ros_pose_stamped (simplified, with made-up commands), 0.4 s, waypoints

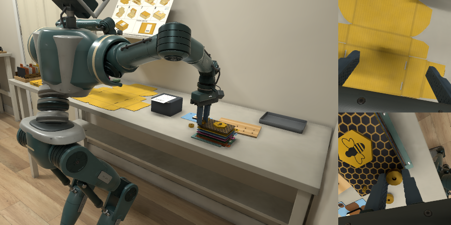R 268 -478 873, 0 1 -100, -98 22 0, 25. L 400 139 1005, 38 1 -92, 3 -100 0, 110. Base. Camera -566 -916 1251, 76 55 -35, 60 -80 5
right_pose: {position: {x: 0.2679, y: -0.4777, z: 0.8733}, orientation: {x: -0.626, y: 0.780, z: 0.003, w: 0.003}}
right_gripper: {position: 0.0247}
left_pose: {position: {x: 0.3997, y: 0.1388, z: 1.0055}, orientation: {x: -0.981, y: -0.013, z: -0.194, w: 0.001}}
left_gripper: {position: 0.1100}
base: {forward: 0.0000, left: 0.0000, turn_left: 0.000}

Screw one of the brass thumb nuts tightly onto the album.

right_pose: {position: {x: 0.2667, y: -0.4784, z: 0.8722}, orientation: {x: -0.228, y: 0.974, z: 0.005, w: -0.002}}
right_gripper: {position: 0.0347}
left_pose: {position: {x: 0.3998, y: 0.1387, z: 1.0055}, orientation: {x: -0.981, y: -0.013, z: -0.194, w: 0.001}}
base: {forward: 0.0000, left: 0.0001, turn_left: 0.000}
